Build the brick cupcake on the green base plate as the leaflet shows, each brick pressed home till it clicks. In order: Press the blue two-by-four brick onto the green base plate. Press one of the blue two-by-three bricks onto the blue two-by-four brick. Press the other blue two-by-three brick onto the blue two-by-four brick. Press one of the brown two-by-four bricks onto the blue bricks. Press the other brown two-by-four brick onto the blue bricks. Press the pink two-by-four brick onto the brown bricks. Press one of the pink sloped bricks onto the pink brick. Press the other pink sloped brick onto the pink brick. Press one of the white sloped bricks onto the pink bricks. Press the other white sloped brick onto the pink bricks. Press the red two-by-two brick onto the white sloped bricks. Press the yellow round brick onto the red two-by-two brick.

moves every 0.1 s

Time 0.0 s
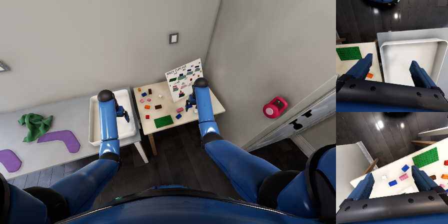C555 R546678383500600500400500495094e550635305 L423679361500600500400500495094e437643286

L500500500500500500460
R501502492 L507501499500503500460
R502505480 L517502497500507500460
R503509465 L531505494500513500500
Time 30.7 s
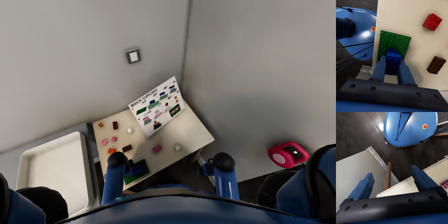C555 R553687284500600500400500495094e552642205 L442709291501600500452500588030e447648212

L493510496500503501500
hold
hold
hold
L500504500
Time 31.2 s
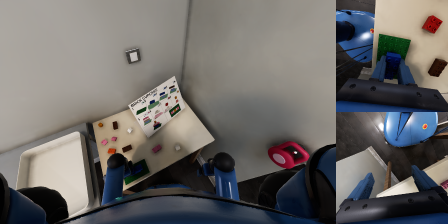C555 R553687284500600500400500495094e553642205 L441710291500600500454500589030e448648211

L500509500
L500511500
L501511500
L501510501
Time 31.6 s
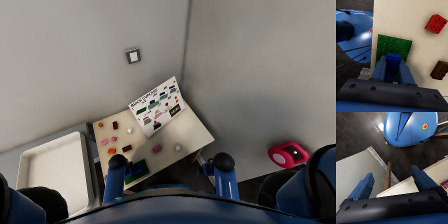C555 R553687284500600500400500495094e553642205 L442715291500600500454500589030e448648212

L501507501
L500505500
L500505500
L500505500
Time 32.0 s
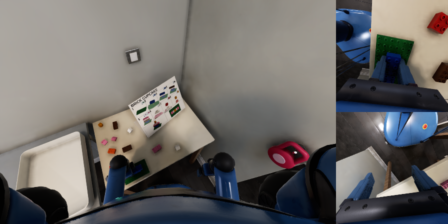C555 R553687284500600500400500495094e553642205 L442718291500600500454500589030e448648212

L500505500
L500507500
L500508500
L500507500
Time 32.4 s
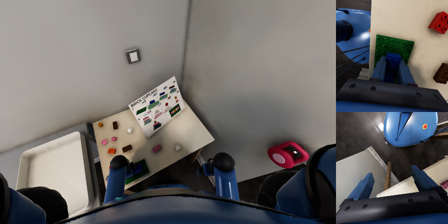C555 R553687284500600500400500495094e552642205 L442719291500600500454500589030e448648213

hold
L500504500
L500502500
L500501500
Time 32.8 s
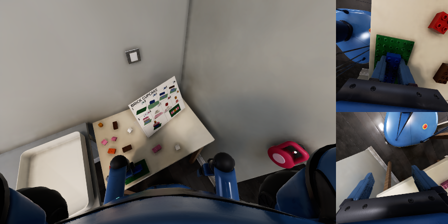C555 R553687284500600500400500495094e552642205 L442718291500600500454500589030e448648212

L500500500
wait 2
L500500500500501500515
hold
L500500500500500500500
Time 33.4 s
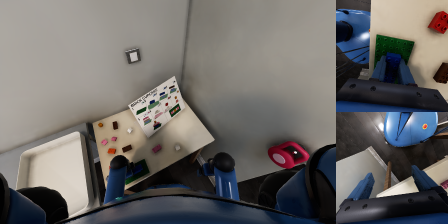C555 R553686284500600500400500495094e553642205 L442718291500600500455500589030e448648212

hold
hold
hold
L500494500
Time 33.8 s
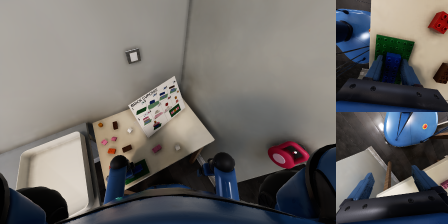C555 R553687284500600500400500495094e553642205 L442719291500600500454500589045e448648212

L500484500
L495477509500495499500
L487476525501487497500
L480482540503480496500
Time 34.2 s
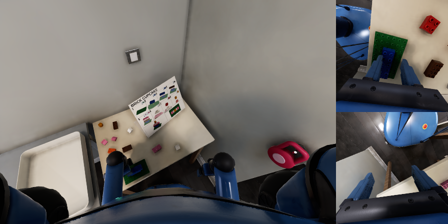C555 R553686284500600500400500495094e552642205 L439710296502600501446500584045e449649217

L475492548503477496500
L473499551503476496500
L473501551504476496500
L473502551505476497500
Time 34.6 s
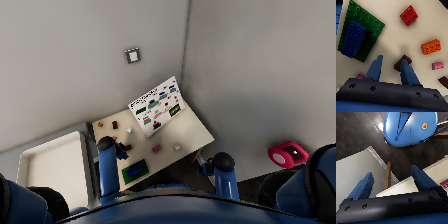C555 R553687283500600500400500495094e553642205 L428708317507599508420501560045e448653236

L473502551506476498500
L472501551506476498500
L472502551506476499500
L472502551506476499500
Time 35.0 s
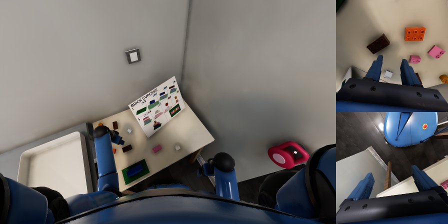C555 R553687284500600500400500495094e553642205 L416709340506598519404500527045e441653255

L472502551506476499500
L471502551506476500500
L471502550506476501500
L473504547506478501500
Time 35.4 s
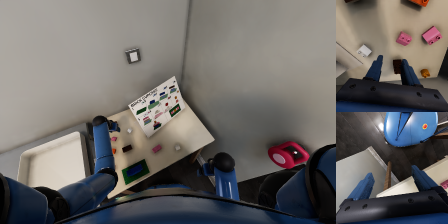C555 R553687284500600500400500495094e553642205 L405710360499596526400501495045e434648273

L476507542506480502500
L482510532504484502500
L490512520503490501500
L496510509502495501500
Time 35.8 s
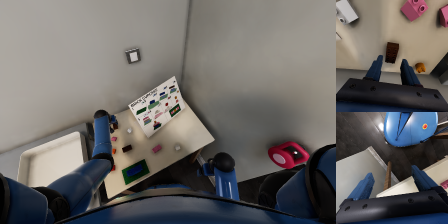C555 R553687284500600500400500495094e553642205 L395714376490594531405500468045e429642286

L499505502
hold
hold
hold
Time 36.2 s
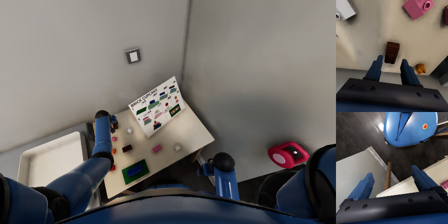C555 R553687284500600500400500495094e553642205 L394716378488594532406500465045e429641287

L501505501
L502510502
L502513502
L502514501
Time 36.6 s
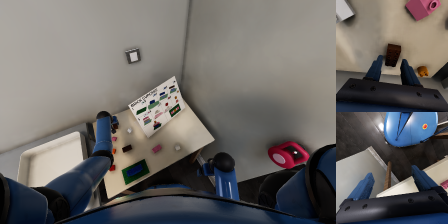C555 R553687284500600500400500495094e553642205 L395720379488594532406500466045e429640288

L501512500
L500508500
hold
hold
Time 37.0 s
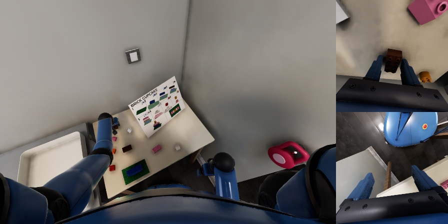C555 R553687284500600500400500495094e553642205 L395724379488594532406500466045e428639290

L500500499
hold
L500500500500500500460
L500500500500500500460
L500500500500500500460
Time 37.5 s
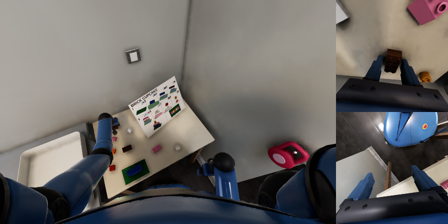C555 R553687284500600500400500495094e553642205 L395724379488594532406500466045e428639290

hold
hold
L500499500500500500469
L500498500
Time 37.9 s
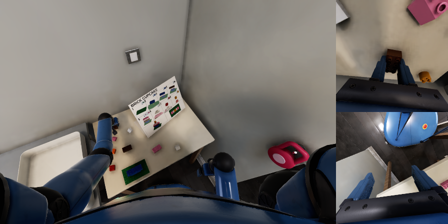C555 R553687284500600500400500495094e553642205 L395724379488594532406500466030e428639290

L500489500
L502478497500501500500
L512473485500509500500
L523474470500518500500
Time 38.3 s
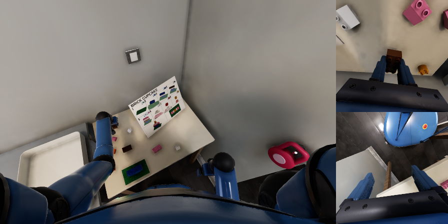C555 R553687283500600500400500495094e553642205 L399714374491594533403500474030e431643283

L531481460500522500500
L534489455500524500500
L536494453500524500500
L536496453499524499500
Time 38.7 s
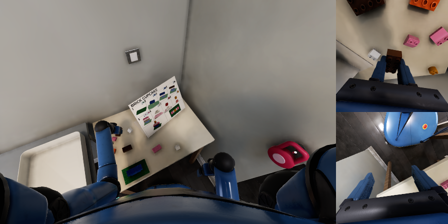C555 R553687284500600500400500495094e553642205 L411709357501594535400499505030e439652262

L536496453499525499500
L536496453500525500500
L536496452500525500500
L536496452500525500500
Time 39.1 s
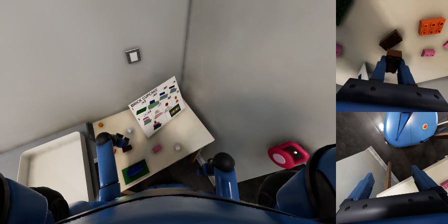C555 R553687284500600500400500495094e553642205 L427707336513594532409499540030e446654243

L537496452500524499500
L536496452499524499500
L535497452499525500500
L535498452500525500500
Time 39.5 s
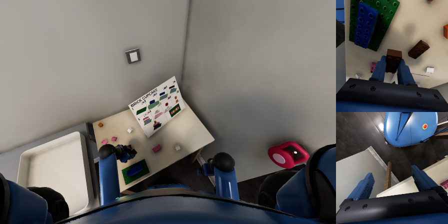C555 R553687284500600500400500495094e553642205 L444705313525594523433500574030e451652225

L532501456500522499500
L527504463500519499500
L519507474500513500500
L511510485499507500500
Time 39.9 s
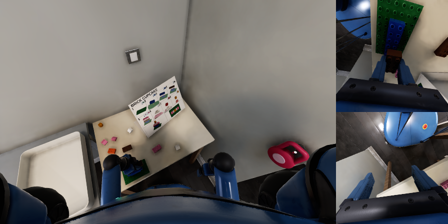C555 R553687284500600500400500495094e552642205 L454708299530594517452500588030e452647211

L504507493499504500500
hold
L500500500
hold
L500500500
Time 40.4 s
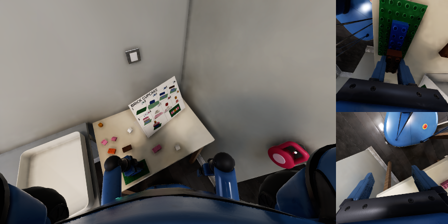C555 R553687284500600500400500495094e553642205 L455709297530594515455500589030e451647210

L499502500
L499503500
L499504500
L500504500
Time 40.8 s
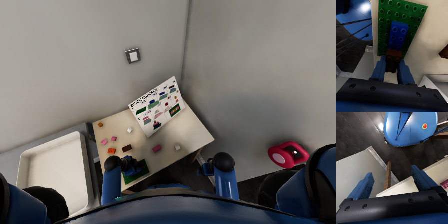C555 R553687284500600500400500495094e553642205 L455710297530594515455500589030e452647210

L500504500
L500504499
L500505500
L501506500
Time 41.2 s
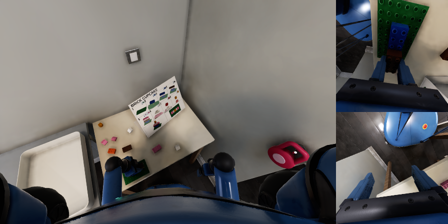C555 R553687284500600500400500495094e553642205 L455712297530594515455500589030e452647211

L501508501
L502510501
L502510501
L501508500500500499500
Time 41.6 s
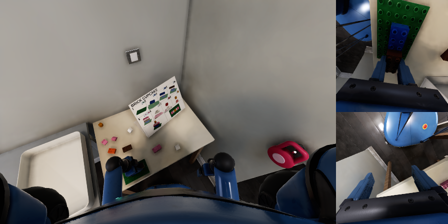C555 R553687284500600500400500495094e553642206 L455713298530594516455500589030e451647211

L501504500
L500501500
L500500500
hold
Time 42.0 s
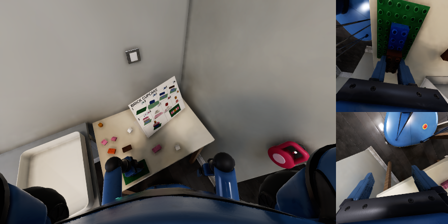C555 R553687284500600500400500495094e552642205 L455712297530594516454500589030e452647210

hold
L500500500500500500515
hold
hold
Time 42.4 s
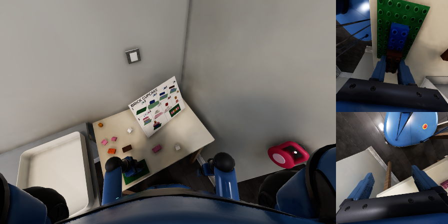C555 R553686284500600500400500495094e553642205 L455712298530594516454500589030e452647211

hold
L500499500
hold
L500498499
